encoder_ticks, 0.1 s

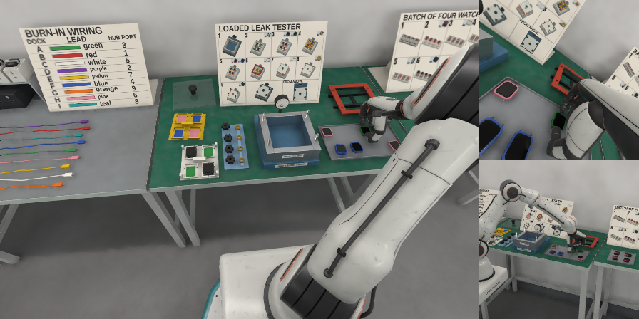R joints 46 29 100 42 36 -90, 579 -390 8, 2 1 -100, 99 -10 1, 26, tips 24 33 155, 23 99 156, 9 62 106, -14 57 94, -30 55 84. Torso joints 416. Base. Head -6 54. Camera 14 147 673, 59 -6 -81, -10 -99 0
2576,2381,3183,2528,2457,1022,26,24,33,155,23,99,156,9,62,106,-14,57,94,-30,55,84,416,0,0,2048,1980,2661

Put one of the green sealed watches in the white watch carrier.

2575,2382,3182,2527,2457,1024,16,25,42,155,24,95,157,9,62,106,-14,57,94,-30,55,84,416,0,0,2048,1979,2661
